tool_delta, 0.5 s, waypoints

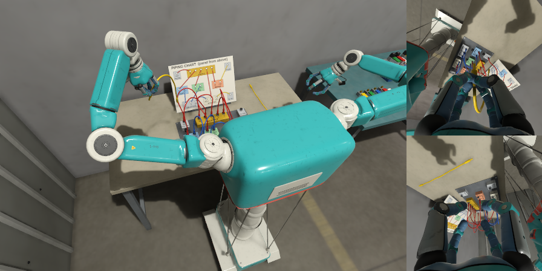R 553 745 891, -53 85 6, -68 -38 -63, 40, tips 0 -26 123, 27 0 123, 0 27 124, -27 0 123. L -194 554 638, 17 97 17, -98 17 -1, 1, tips 0 3 120, 6 0 123, 0 -12 121, -12 0 121. Base. Camera 1075, 1 79 62, 100 -1 0

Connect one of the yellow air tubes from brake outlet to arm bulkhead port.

R469513556499499500501t500500499i500500500m500501499r500500499 L478357502504498503499t500478481i464500463m500532473r532500473 B500500500
